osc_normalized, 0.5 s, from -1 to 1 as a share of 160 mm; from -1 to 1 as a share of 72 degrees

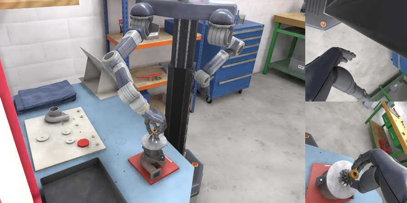R 530 23 206, 0 -1 -100, -48 88 -1, 21, tips 14 28 125, 23 64 125, 7 63 125, -10 40 66, -22 39 59. L -146 186 149, -91 39 -14, -2 29 96, 96, tips 15 12 123, 21 -106 124, 4 -106 125, -13 -107 122, -28 -104 102. Base. Camera 1377 268 869, -83 -25 -50, -31 95 3

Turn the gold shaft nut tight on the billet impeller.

[-0.004, -0.009, 0.000, -0.001, -0.004, -0.723, 0.96, 0.009, 0.107, -0.039, -0.007, -0.060, -0.015, -0.003, -0.058, -0.022, 0.001, 0.000, -0.029, 0.008, 0.005, -0.026, 0.000, -0.003, 0.001, 0.000, 0.000, 0.000, -1.00, 0.000, 0.000, 0.000, 0.000, 0.000, 0.000, 0.000, 0.000, 0.000, 0.000, 0.000, 0.000, 0.000, 0.000, 0.000, 0.000, 0.000, 0.000]
